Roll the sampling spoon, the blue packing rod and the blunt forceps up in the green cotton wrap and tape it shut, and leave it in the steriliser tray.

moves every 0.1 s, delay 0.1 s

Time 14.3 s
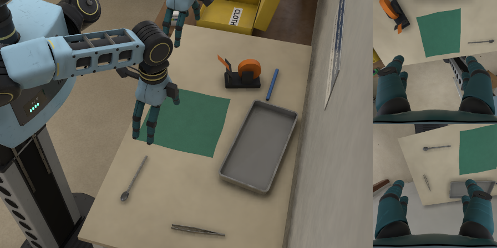C550 R481698420500600500543500590112t519434631i519566631m481566631r481434631e416628381 L494700505500600500457500410112t519566631i519434631m481434631r481566631e446663561

R498500499 L498499499
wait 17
R498499500t500501500i500499500m500499500r500501500 Lt500499500i500501500m500501500r500499500
R498496500t500512500i500488500m500488500r500512500 L499497500t500488500i500512500m500512500r500488500
R498494500 L498494500t500488500i500512500m500512500r500488500e499495499
R499494499t500511499i500489499m500489499r500511499 L498494500t500489500i500511500m500511500r500489500e498494499
Rt500511499i500490499m500490499r500510499 Lt500489500i500511500m500511500r500489500
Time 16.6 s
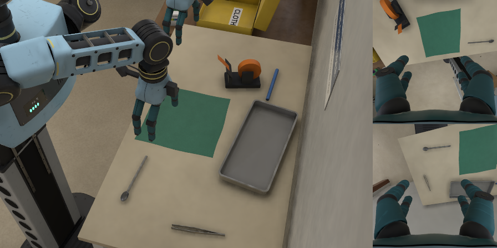C550 R481697420500600500543500590094t519445631i519556632m481556632r481444632e416628381 L494699505500600500457500410095t519555631i519444631m481444631r481556631e446663561

R498498499t500512496i500489498m500489498r500511498 Lt500489497i500511499m500511499r500489499
Rt500513489i500488492m500488492r500512492 Lt500489492i500511494m500511494r500489494
Rt500517483i500485486m500485486r500515486 Lt500485484i500512488m500512488r500488488
Rt500514485i500484483m500484483r500516483 Lt500485484i500516483m500516483r500484483
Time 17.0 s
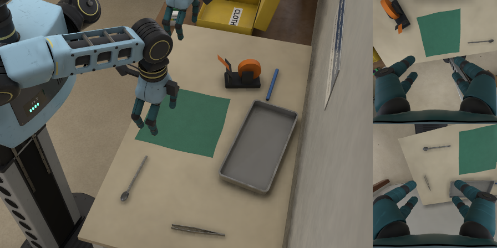C550 R481696420500600500543500590059t519464621i519539625m481539625r481461625e416628381 L494698505500600500457500410063t519538623i519459626m481459626r481541626e445662561

Rt500510489i500487486m500487486r500513486 Lt500488487i500514485m500514485r500486485
Rt500508494i500491490m500491490r500509490 Lt500491492i500510489m500510489r500490489
R497499499t500502497i500492494m500492494r500508494 L498499499t500492496i500508493m500508493r500492493
Rt500503499i500498498m500498498r500502498 L497498499t500497498i500508496m500508496r500492496
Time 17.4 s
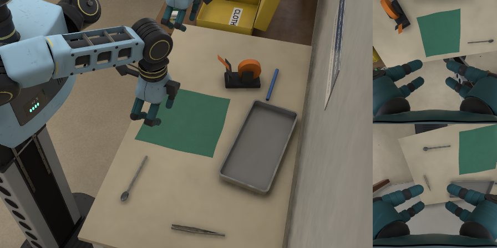C550 R481696420500600500543500590035t519476610i519526611m481526611r481474611e416628381 L494698505500600500457500410035t519525610i519473612m481473612r481527612e445662561

R497499499t500503500i500497499m500497499r500503499 Lt500497500i500502498m500502498r500498498
Rt500502499i500498499m500498499r500502499 L497499499t500498500i500504499m500504499r500496499
Rt500505497i500492496m500492496r500508496 Lt500498499i500503498m500503498r500497498
Rt500502499i500497499m500497499r500503499 Lt500499500i500501500m500501500r500499500
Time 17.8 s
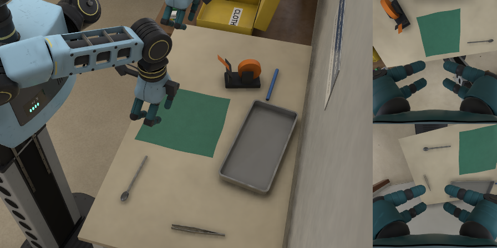C550 R481696420500600500543500590026t519479608i519521608m481521608r481479608e416628381 L494698505500600500457500410025t519520609i519479609m481479609r481521609e445662561

Rt500504498i500494497m500494497r500506497 Li500501500m500501500r500499500
Rt500498502i500502502m500502502r500498502
B500502500
B499508499
B499517498
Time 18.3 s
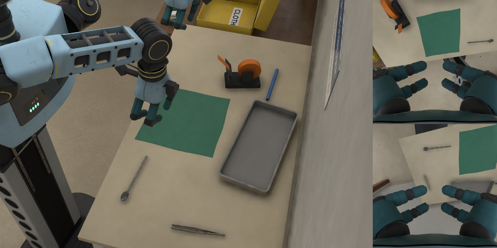C550 R481696420500600500543500590024t519480609i519519608m481519608r481481608e416628381 L494698505500600500457500410024t519520609i519480609m481480609r481520609e445662561

B498527497
B498536497
B497544496
B497550495
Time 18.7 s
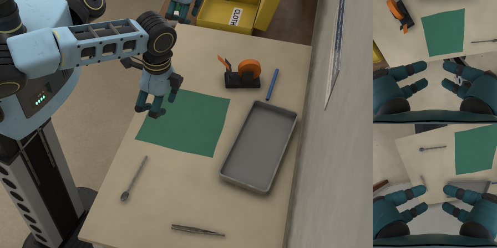C550 R484696428500600500543500590026t519479609i519521609m481521609r481479609e419628390 L497698512500600500457500410024t519520609i519480609m481480609r481520609e450662570

B497555494
B497558494
B497560494
B497560495
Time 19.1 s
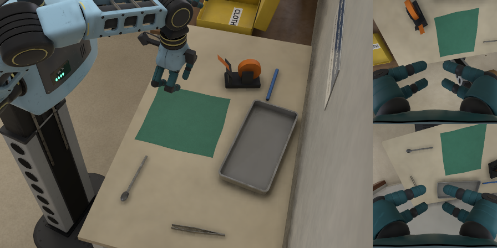C550 R492696447500600500545500589026t519479609i519521609m481521609r481479609e426628410 L507698532500600500455500411024t519520609i519480609m481480609r481520609e460662589

B497558495
B497554495
B497550495
L497498497 B497544496
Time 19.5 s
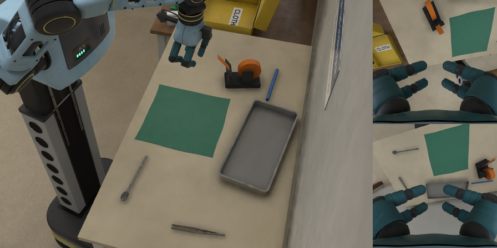C550 R503696470500600500546500589026t519479609i519521609m481521609r481479609e436628435 L519698555500600500454500411024t519520609i519480609m481480609r481520609e474662614

B498537496
B498528497
B499518498
B499509499
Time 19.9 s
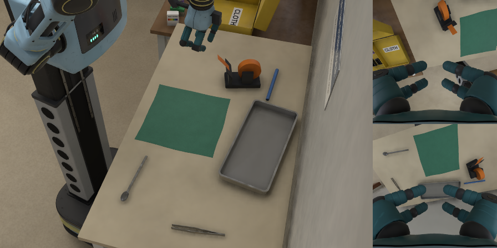C550 R508696481500600500547500588026t519479609i519521609m481521609r481479609e440628445 L524698566500600500453500412024t519520609i519480609m481480609r481520609e479662623

hold
hold
hold
hold
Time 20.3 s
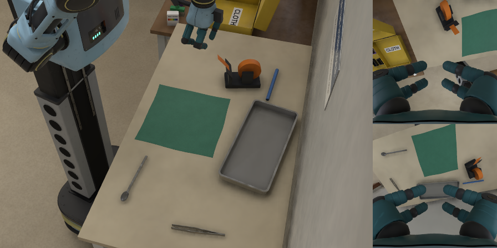C550 R508696482500600500547500588026t519479609i519521609m481521609r481479609e441627447 L525698566500600500453500412024t519520609i519480609m481480609r481520609e480662625

hold
L500500501
L502501499498496500500e503504500
L509505497495489501500e506511501
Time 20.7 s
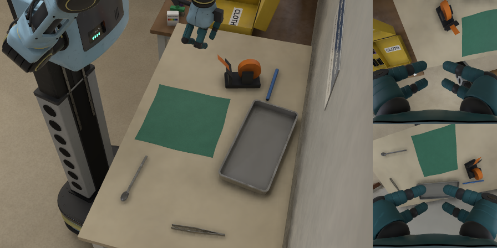C550 R508696483500600500547500588026t519479609i519521609m481521609r481479609e441628447 L525698567500600500453500412024t519520609i519480609m481480609r481520609e480662625

L521511496490479503500e513522500
L534519495487469506500e521532498
L546529491485460509500e528540495
L553539485486453513500e536541487
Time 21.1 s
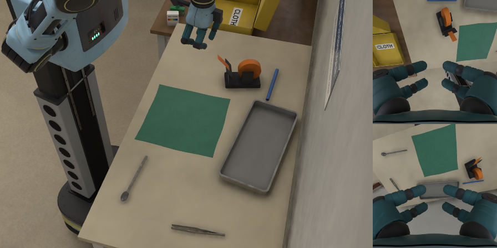C550 R508696483500600500547500588026t519479609i519521609m481521609r481479609e441628447 L531701566498600491469491405024t519520609i519480609m481480609r481520609e483667626

L558549476490448516500e543543478
Re501500500 L559557468496446517500e548538469
L558561461503446516500e551531460
L555559459510448513500e549519454
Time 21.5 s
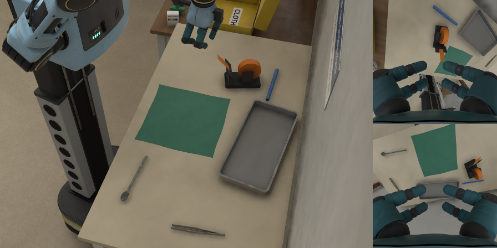C550 R508696483500600500547500588026t519479609i519521609m481521609r481479609e441627447 L551717559489596474531478407024t519520609i519480609m481480609r481520609e500683617

L552552461516451508500e547506449
L548542468519455503500e541496449
L544530477521460497500e533489453
L539518485519467493500e525487460
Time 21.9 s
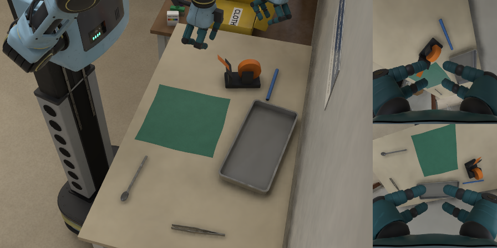C550 R508696483500600500547500588026t519479609i519521609m481521609r481479609e441627447 L566732549488597481571495430024t519520609i519480609m481480609r481520609e511685605

L531509492516474491500e518489468
L522502496511482492500e511492478
L512500499e507495487
hold
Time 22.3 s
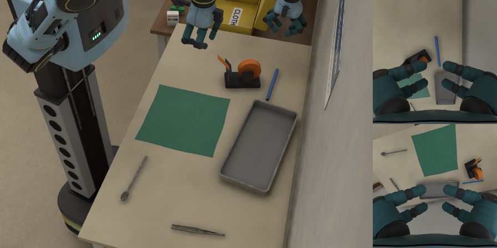C550 R508696483500600500547500588026t519479609i519521609m481521609r481479609e441627447 L578737545498600498590501457024t519520609i519480609m481480609r481520609e518681593

hold
L499499499501500499500
hold
hold
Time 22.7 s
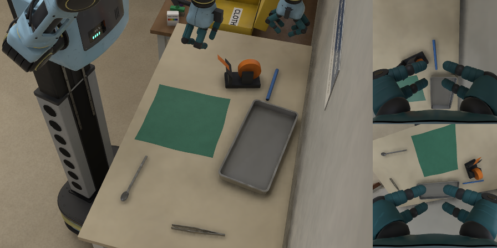C550 R508696483500600500547500588026t519479609i519521609m481521609r481479609e441627447 L579737546500600500591500459024t519520609i519480609m481480609r481520609e518681593

R498514481500498500500 L498521500
R497529463500496500500 L498543500
R497542448500495500500 L498563500
R497547441500494500500 L498570499
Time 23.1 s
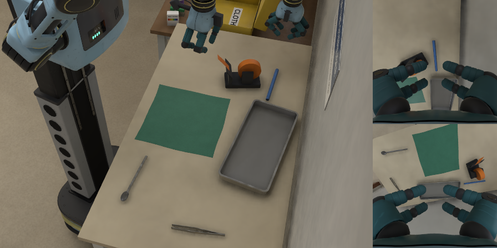C550 R508699479500600500546500589026t519479609i519521609m481521609r481479609e441628445 L579742546500600500591500458024t519520609i519480609m481480609r481520609e518682592

R497548440500494500500 L498572499
R496548441500494500500e501527459 L498569500
R496547442499494500500e501536452 L498550501e502517489
R496547441499494500500e500545447 L498529501
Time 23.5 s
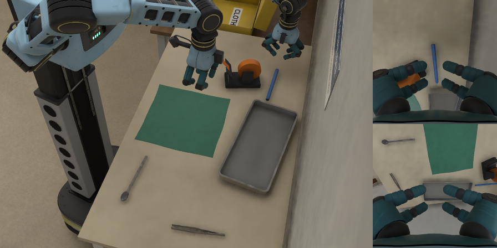C550 R508714461500600501540500592026t519479609i519521609m481521609r481479609e441632433 L579764545499600500591501458024t519520609i519480609m481480609r481520609e519690589

R497548440499494499500e498550447
R497549439499495499500e496553451
R497549440499495499500e493553457
R497548440499495500500e492550465
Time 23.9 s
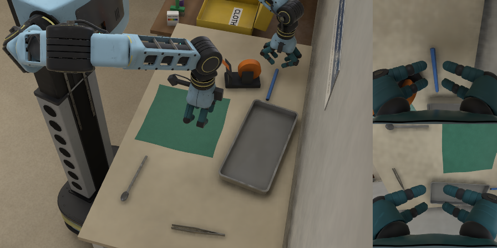C550 R508731440500600500533500594026t519479609i519521609m481521609r481479609e440651413 L579772545500600500591500458024t519520609i519480609m481480609r481520609e519692588

R497548440499494500500e493545473
R497548440499494499500e492544477
R497548440499494499500e493541482
R497548440499495499500
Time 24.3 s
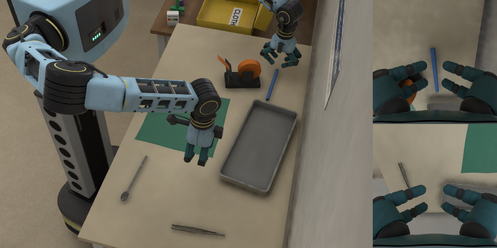C550 R508744424499600500528500596026t519479609i519521609m481521609r481479609e438662406 L579772545500600500591500458024t519520609i519480609m481480609r481520609e519692588

R497548440499495499500
R497548440499494499500
R497548440499494499500
R497545443499494499500
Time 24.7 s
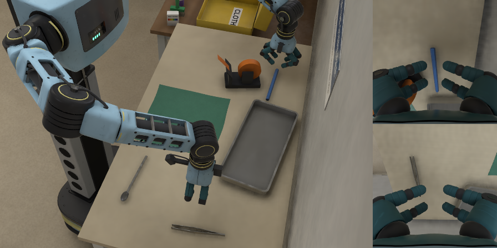C550 R508760405499600500522500598026t519479609i519521609m481521609r481479609e437674403 L579772545500600500591500458024t519520609i519480609m481480609r481520609e519692588

R497533458
hold
R499506491
hold
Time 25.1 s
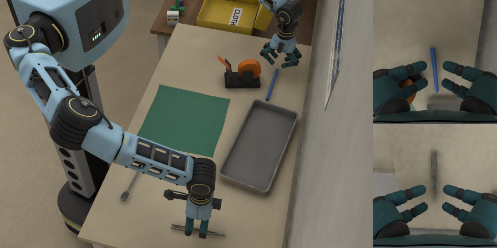C550 R507772390499600500517500599026t519479609i519521609m481521609r481479609e439683403 L579772545500600500591500458024t519520609i519480609m481480609r481520609e519692588

hold
hold
hold
hold
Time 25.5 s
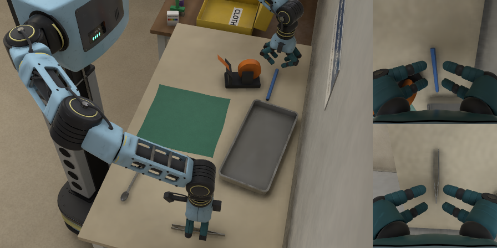C550 R507772390500600500517500599026t519479609i519521609m481521609r481479609e439683403 L579772545500600500591500458024t519520609i519480609m481480609r481520609e519692588

R500499501
hold
R500499501
hold
hold
